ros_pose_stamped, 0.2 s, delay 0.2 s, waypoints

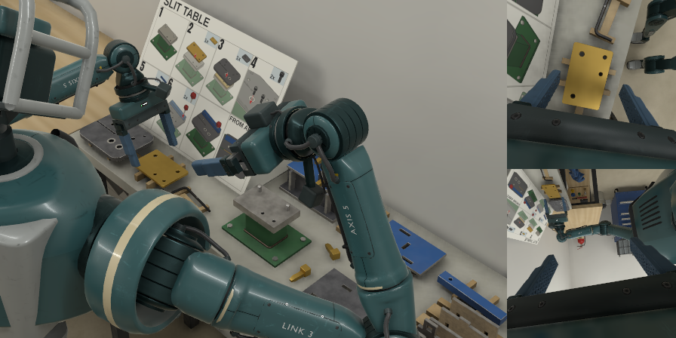R 250 -205 406, 16 83 -53, -99 13 -10, 110. L 531 169 66, -8 -35 -93, -97 25 -1, 90. Base. Camera -498 -694 1070, 67 40 -62, 52 -86 0
right_pose: {position: {x: 0.2503, y: -0.2045, z: 0.4056}, orientation: {x: -0.593, y: 0.642, z: 0.287, w: 0.391}}
right_gripper: {position: 0.1100}
left_pose: {position: {x: 0.5305, y: 0.1692, z: 0.0658}, orientation: {x: 0.603, y: -0.776, z: 0.117, w: 0.142}}
left_gripper: {position: 0.0900}
base: {forward: 0.0000, left: 0.0000, turn_left: 0.000}

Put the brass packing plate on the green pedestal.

right_pose: {position: {x: 0.2498, y: -0.2044, z: 0.4054}, orientation: {x: -0.594, y: 0.642, z: 0.288, w: 0.391}}
left_pose: {position: {x: 0.5338, y: 0.1662, z: 0.0540}, orientation: {x: 0.604, y: -0.776, z: 0.115, w: 0.140}}
base: {forward: 0.0001, left: 0.0001, turn_left: 0.000}
